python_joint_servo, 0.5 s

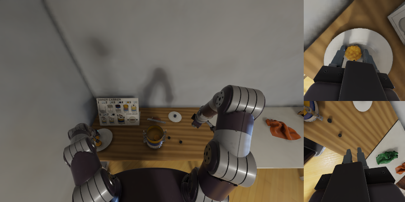R joints 20 17 22 113 2 11 -71, 438 -325 313, 28 -10 -95, 71 -65 28, 20. L joints 39 84 18 45 1 15 -2, 493 533 25, 24 19 -95, 62 -79 0, 56. Torso joints 894. Base. Camera 26 0 954, 72 -1 -70, -2 -100 0
right.servo_j([0.353, 0.305, 0.384, 1.964, 0.033, 0.185, -1.232])
right.gripper.move(0.020)
left.servo_j([0.675, 1.465, 0.315, 0.786, 0.023, 0.261, -0.032])
left.gripper.move(0.056)
torso.move(0.894)
base.move(0.000, 0.000, 0.000)

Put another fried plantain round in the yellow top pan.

right.servo_j([0.353, 0.305, 0.384, 1.964, 0.031, 0.185, -1.230])
left.servo_j([0.674, 1.465, 0.315, 0.786, 0.020, 0.256, -0.028])
left.gripper.move(0.053)
